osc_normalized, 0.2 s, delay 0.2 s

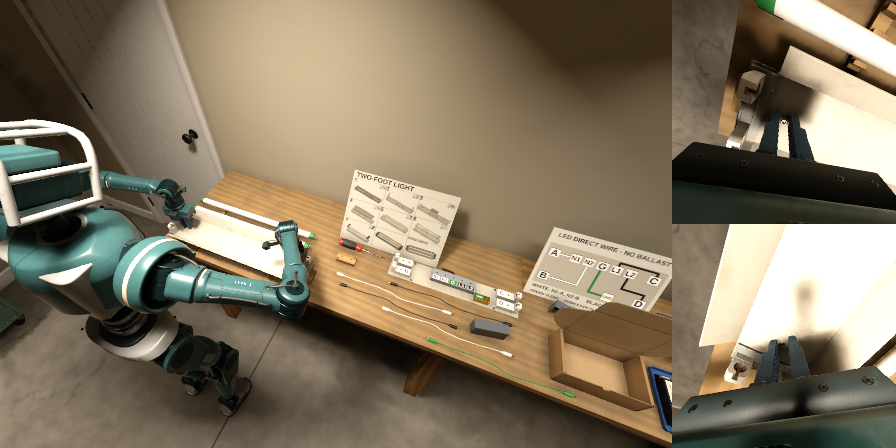R 398 -359 50, 0 -1 -100, 74 67 -1, 14. L 395 151 52, -1 -1 -100, 16 -99 0, 14. Base. Camera -146 -749 1050, 61 24 -76, 38 -92 1

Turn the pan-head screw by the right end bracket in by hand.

[0.000, 0.000, 0.000, 0.000, 0.000, 0.000, 0.75, 0.000, -0.005, -0.003, -0.008, -0.002, 0.010, 0.75, 0.000, 0.000, 0.000]
